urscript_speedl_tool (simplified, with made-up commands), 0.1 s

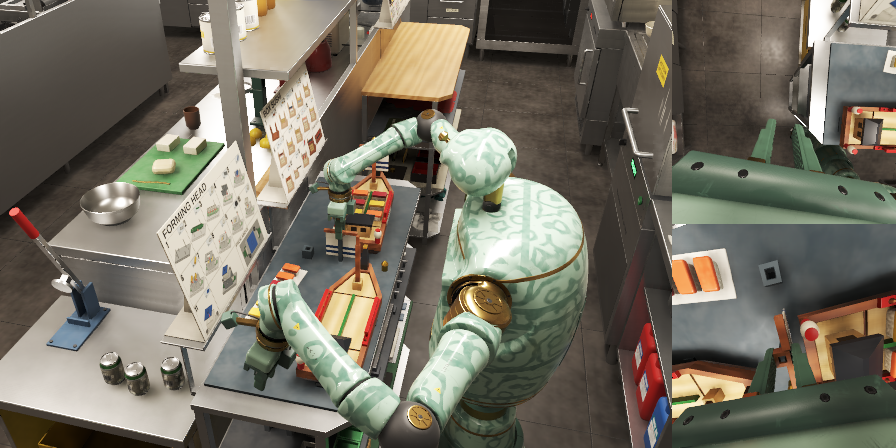R -9 1085 1530, -1 100 -4, 25 4 97, 22. L -153 904 806, -23 97 11, 42 0 91, 24. Base. Camera 2081, -1 57 82, 100 2 0

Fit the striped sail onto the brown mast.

right: speedl(in_tool([0.004, -0.005, -0.140, 0.04, -0.03, 0.00]), a=5)
right: rq_move(254)
left: speedl(in_tool([0.000, 0.000, 0.000, 0.00, 0.00, 0.00]), a=5)
left: rq_move(199)
set_base([0.000, 0.000, 0.00])
